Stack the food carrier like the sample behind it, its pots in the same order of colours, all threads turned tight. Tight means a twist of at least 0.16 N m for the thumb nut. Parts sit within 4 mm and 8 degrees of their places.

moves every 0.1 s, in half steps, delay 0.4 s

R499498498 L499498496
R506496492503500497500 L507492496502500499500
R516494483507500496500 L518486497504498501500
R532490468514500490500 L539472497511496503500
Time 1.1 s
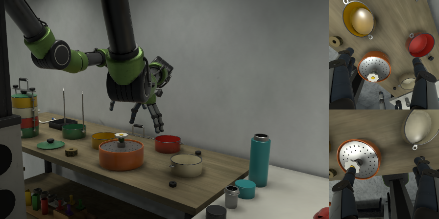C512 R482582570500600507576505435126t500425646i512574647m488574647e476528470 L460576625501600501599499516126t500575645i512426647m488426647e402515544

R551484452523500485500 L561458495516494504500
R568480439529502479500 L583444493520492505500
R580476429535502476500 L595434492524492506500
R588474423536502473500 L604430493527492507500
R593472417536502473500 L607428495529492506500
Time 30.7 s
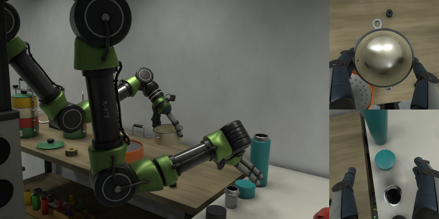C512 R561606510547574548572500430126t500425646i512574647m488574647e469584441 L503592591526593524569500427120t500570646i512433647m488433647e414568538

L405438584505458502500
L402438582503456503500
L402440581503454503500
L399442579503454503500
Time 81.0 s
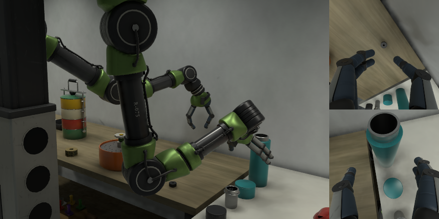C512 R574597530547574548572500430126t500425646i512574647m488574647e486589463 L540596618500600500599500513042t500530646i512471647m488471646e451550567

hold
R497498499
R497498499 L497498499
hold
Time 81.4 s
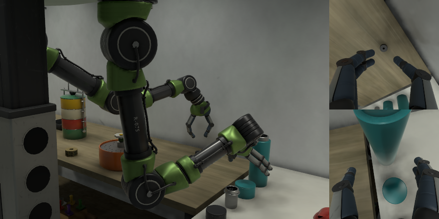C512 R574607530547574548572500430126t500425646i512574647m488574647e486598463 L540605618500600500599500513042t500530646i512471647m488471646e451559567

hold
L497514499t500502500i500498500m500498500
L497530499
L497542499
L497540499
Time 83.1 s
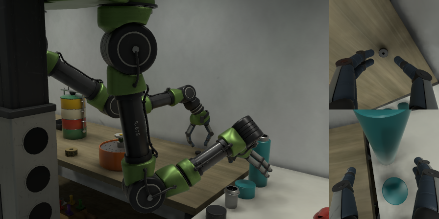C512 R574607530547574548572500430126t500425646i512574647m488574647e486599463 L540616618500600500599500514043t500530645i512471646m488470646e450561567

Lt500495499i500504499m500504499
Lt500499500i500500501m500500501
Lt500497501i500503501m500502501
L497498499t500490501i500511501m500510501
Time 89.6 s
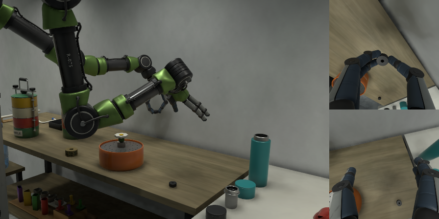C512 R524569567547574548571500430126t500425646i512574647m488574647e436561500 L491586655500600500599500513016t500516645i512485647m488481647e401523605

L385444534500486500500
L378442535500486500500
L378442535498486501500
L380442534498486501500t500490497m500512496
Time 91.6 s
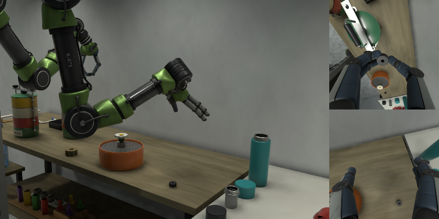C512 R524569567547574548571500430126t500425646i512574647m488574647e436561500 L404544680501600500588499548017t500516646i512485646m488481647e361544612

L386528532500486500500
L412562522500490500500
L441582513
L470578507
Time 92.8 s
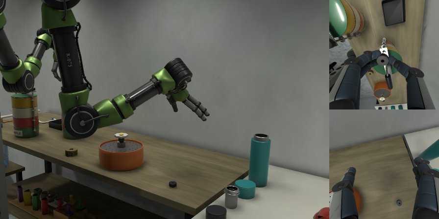C512 R524569567547574548571500430126t500425646i512574647m488574647e436561500 L368553691500600499580500559017t500516646i512485646m488481647e344548611

hold
L500498496
L502498495
hold
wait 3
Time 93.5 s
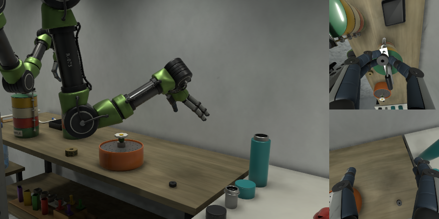C512 R524569567547574548571500430126t500425646i512574647m488574647e436561500 L368554691500600500580500559017t500516646i512485646m488481647e344548611

L501514497
L504528499
L506538498
L504538499
L501530497
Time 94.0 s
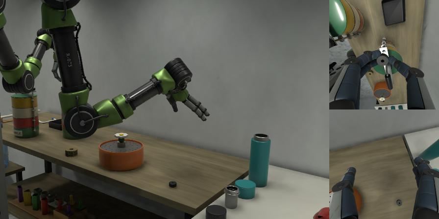C512 R524569567547574548571500430126t500425646i512574647m488574647e436561500 L369554691500600500580500559017t500516646i512485646m488481647e344548611

L499522498
L499514498
L499510498
hold
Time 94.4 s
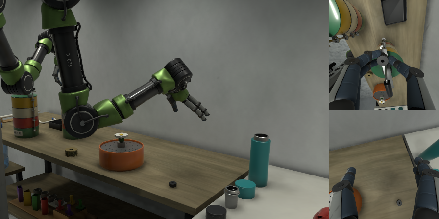C512 R524569567547574548571500430126t500425646i512574647m488574647e436561500 L370560691500600499580500559017t500516646i512485646m488481647e344549608

hold
L499504498500498500500
hold
hold
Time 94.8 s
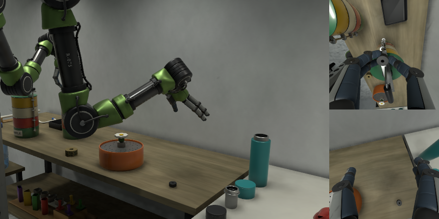C512 R524568567547574548571500430126t500425646i512574647m488574647e436561500 L370562691500600500580500559016t500516645i512485646m488481647e344550607

hold
L499500498
L499494498
L498494501
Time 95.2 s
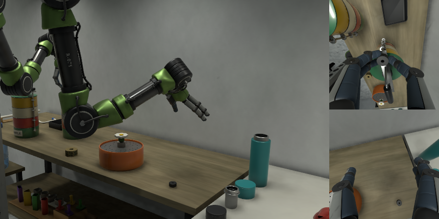C512 R524569567547574548571500430126t500425646i512574647m488574647e436561500 L370562691500600500580500560016t500516645i512485646m488481647e344550607

hold
L498498501
L497502499
L497506497
L499508496
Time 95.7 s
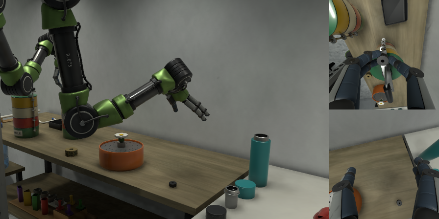C512 R524569567547574548571500430126t500425646i512574647m488574647e436561500 L370562691500600500580500560016t500516646i512485646m488481647e344550607

hold
hold
L499500498
hold
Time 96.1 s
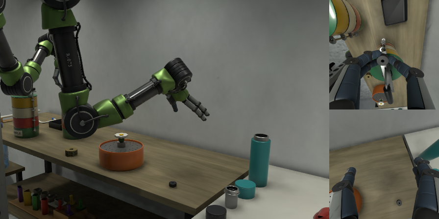C512 R524569567547574548571500430126t500425646i512574647m488574647e436561500 L369562691500600500580500560016t500516646i512485646m488481647e344550607

hold
R495504498496494495500t500508500i500492500m500492500
R492510495490486491500t500512500i500488500m500488500
R489522487482474481500t500511500i500489500m500489500
R492534478477464472500t500510499i500490499m500490499
R493546469470458464500t500511500i500489500m500489500
R494552462466454459500t500511500i500489500m500489500
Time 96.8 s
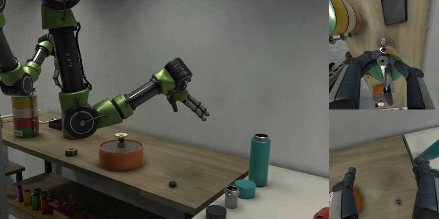C512 R524569567547574548571499430126t500427646i512572647m488572647e436561500 L369563691500600500580500560016t500516646i512485646m488481647e344550607

R493554458462452456500t500512500i500488500m500488500
R490554457462450456500t500511500i500489500m500489500
R486552456463448458500t500511500i500489500m500489500
R482550458462448461500t500511500i500488500m500488500
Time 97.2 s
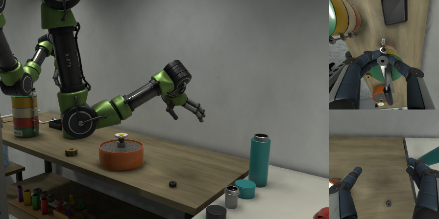C512 R523574564549573547581481445098t500441646i512557647m488557647e434561500 L369563691500600500580500560016t500516646i512485646m488481647e344550607

R483546459463446465500t500512500i500488500m500488500
R482544462462442467500t500503500i500498500m500498500
R484542463464440471500t500513497i500490498m500490498
R485540465464438473500t500503499i500498499m500498499
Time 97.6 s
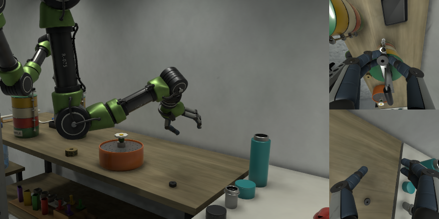C512 R522583557554570547584452475072t500455646i512544647m488544647e429561498 L369563691500600500580500560016t500516646i512485646m488481647e344550607

R486538467466436477500t500513497i500490498m500490498
R486538469464434479500t500499501i500501501m500501501
R488536468466434483500t500498501i500500501m500500501
R488536468465434487500
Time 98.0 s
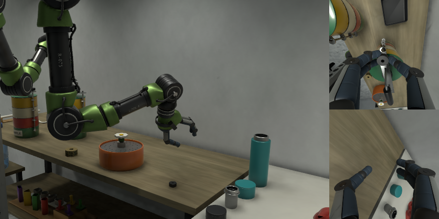C512 R519590551552569550574434514053t500465645i512535647m488535647e425561496 L369563691500600500580500560016t500516646i512485646m488481647e344550607

R487534466466434489500
R487534464465432492500
R485532465464432494500
R483532466463432497500
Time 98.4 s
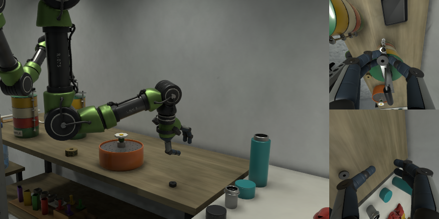C512 R517597546542573553553432551043t500471645i512530646m488530646e423561496 L369563691500600500580500560016t500516646i512485646m488481647e344550607

R482532468461434498500 Lt500489496i500505499m500512496
R481532471461436498500
R482530475459436498500
R483526478457436499500
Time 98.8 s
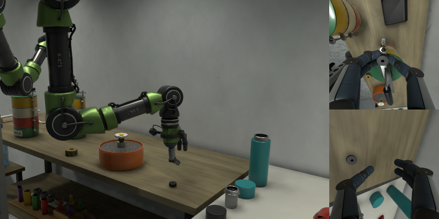C512 R514603540526582551524443579045t500468645i512531647m488531647e424561496 L369563691500600500580500560016t500516646i512485646m488481647e344550607

R486522484457436499500
R487518488456438497500
R490514491461444498500
R493510492464452496500
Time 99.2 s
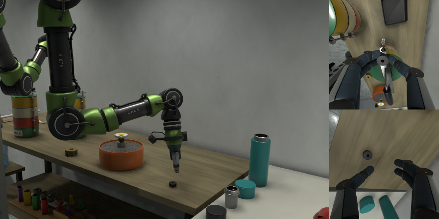C512 R511609535510592538491462592045t500468645i512531647m488531647e425561496 L370563691500600500580500560016t500516646i512485647m488481647e344550607

R497506493469460497500
R498502494476468498500
R499500496485478499500
hold
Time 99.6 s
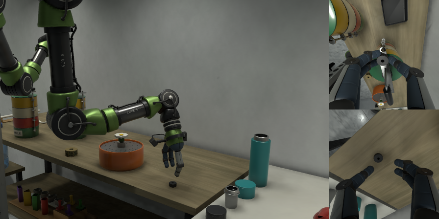C512 R509612533501599516457486589045t500468645i512531647m488531647e426561497 L370563691500600500580500560016t500516646i512485647m488481647e344550607

R499500498497496499500
hold
hold
hold
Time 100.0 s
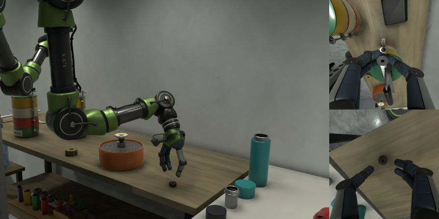C512 R508613531500600501440499580045t500468645i512531647m488531647e426561497 L370563691500600500580500560016t500516646i512485647m488481647e344550607

hold
hold
R501500497
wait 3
R501512497
R500526496t500503500i500497500m500497500
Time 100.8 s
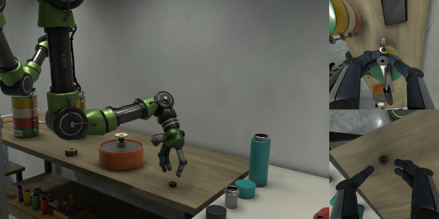C512 R508613531500600500439501579045t500468645i512531647m488531647e426561497 L370563691500600500580500560016t500516646i512485647m488481647e344550607

R500542496
R501552497t500504500i500495500m500495500
R501550497i500498500m500498500
R501542497t500507499i500495499m500495499
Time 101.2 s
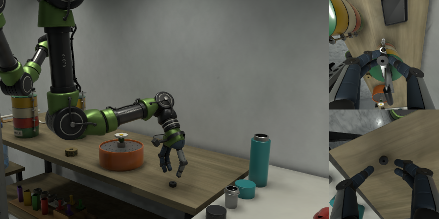C512 R509614531500600500439501579045t500468645i512531647m488531647e426561497 L369563691500600500580500560016t500516646i512485647m488481647e344550607

R499526498t500501500i500499500m500499500
Rt500504499i500496499m500496499
Rt500498501i500500501m500500501
Rt500503501i500497501m500497501
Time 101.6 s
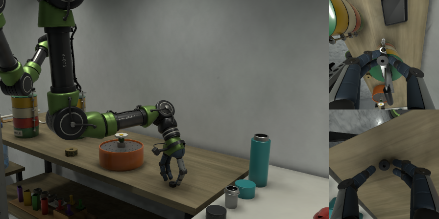C512 R509622531500600500439501579037t500472645i512527647m488527647e426561497 L370563691500600500580500560016t500516646i512485647m488481647e344550607

Rt500510501i500489501m500489501
Rt500512500i500488500m500488500
Rt500503499i500497499m500497499
Rt500505498i500496498m500496498
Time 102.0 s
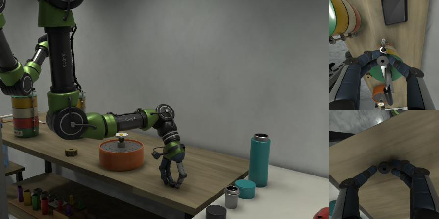C512 R509625531500600500439501579032t500475645i512524646m488524646e426561497 L370563691500600500580500560016t500516646i512485647m488481647e344550607

Rt500510496i500493497m500493497
Rt500511496i500491497m500492497
Ri500491497m500491497
Rt500510496
hold
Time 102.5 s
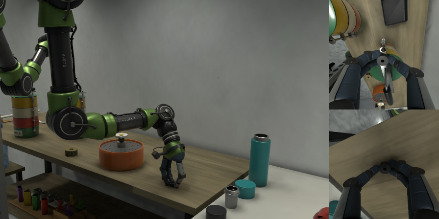C512 R509625531500600500439501579020t500481646i512518647m488518647e426561497 L370563691500600500580500560016t500516646i512485647m488481647e344550607

hold
R499484498
R498464501
R491434510500496500500
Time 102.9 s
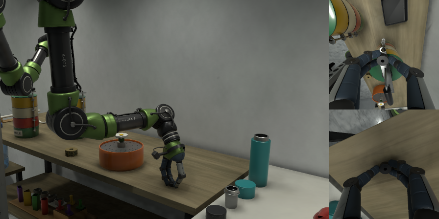C512 R509625531500600500439501579018t500483645i512518647m488518647e426561497 L370563691500600500580500560016t500516646i512485647m488481647e344550607

R482410520500490500500
R467398538500482500500
R453398556500476500500
R439408572500470500500
